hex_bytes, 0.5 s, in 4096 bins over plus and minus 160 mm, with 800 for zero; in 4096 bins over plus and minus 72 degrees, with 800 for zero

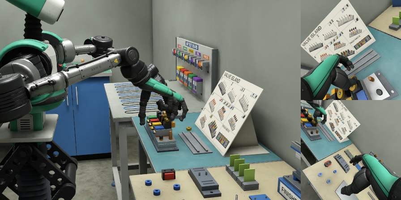R 14 329 1065, 1 100 0, 87 -1 49, 82, tips 15 -2 124, 24 95 126, 7 95 125, -10 40 66, -21 39 59. L 96 466 1502, 0 100 1, -99 1 -15, 28, tips 17 -29 123, 24 -71 126, 6 -72 126, -10 -40 66, -21 -39 59. Base. Camera 582, -1 25 97, 100 2 0

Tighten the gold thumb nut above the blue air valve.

80080080080080080023480080080080080080080080080080080080080080080076892080480080080093F7D1848802800800800800800800800800800800800800800800800
